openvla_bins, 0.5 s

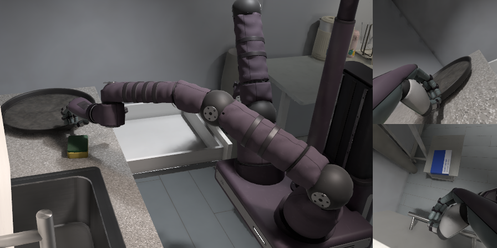R 118 -7 1950, -78 30 55, 61 52 59, 3, tips 15 36 139, 20 52 140, 4 55 140, -13 51 136, -28 54 121. L -386 -6 1590, -47 51 72, 59 79 -17, 0, tips 12 -35 139, 21 -47 139, 4 -48 138, -12 -51 135, -28 -48 121. Camera 1000, 6 -87 -50

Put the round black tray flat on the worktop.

128 128 128 128 128 128 0 128 128 128 128 128 128 128 128 128 128 128 128 128 128 128 128 139 133 118 134 118 0 130 129 129 128 130 127 128 128 128 128 128 128 128 128 128
